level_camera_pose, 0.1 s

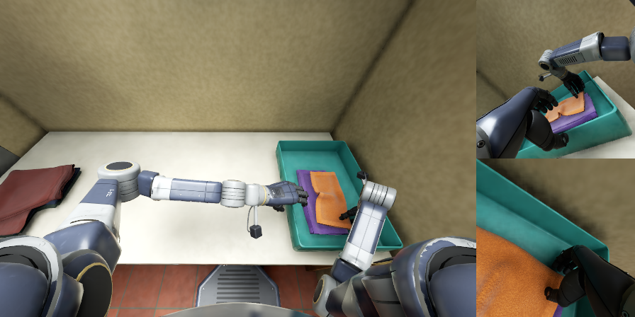R 440 655 204, -30 95 5, 94 30 -18, 41, tips 15 19 124, 21 75 125, 4 75 125, -12 75 122, -28 77 109. L 184 534 213, 47 88 7, -87 48 -13, 58, tips 15 -10 124, 21 -83 125, 4 -83 125, -13 -84 122, -28 -85 109. Base. Head 0 52. Camera 694, 0 79 62, 100 0 0
R610664301470595505594530482041t500500500i500500500m500500500r500500500l500500500 L546633303547588507413548487058t500500500i500500500m500500500r500500500l500500500 B500500500 E500500

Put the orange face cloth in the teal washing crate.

hold
